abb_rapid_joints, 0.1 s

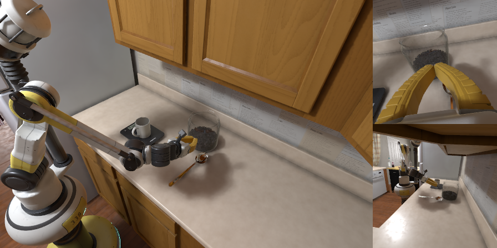R joints -15 29 132 60 58 107, 628 360 150, 31 85 -42, 94 -35 -1, 0. Torso joints 79. Camera 758 -355 859, -18 75 -64, 97 25 2
MoveAbsJ [-15.1,28.5,132.2,60.3,58.4,107.3], vmax, fine, tool0;
g_MoveTo 0.0;
Set_torso [79.4];

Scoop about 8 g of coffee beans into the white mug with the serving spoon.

MoveAbsJ [-15.0,28.6,132.4,60.3,58.5,107.2], vmax, fine, tool0;
g_MoveTo 30.0;
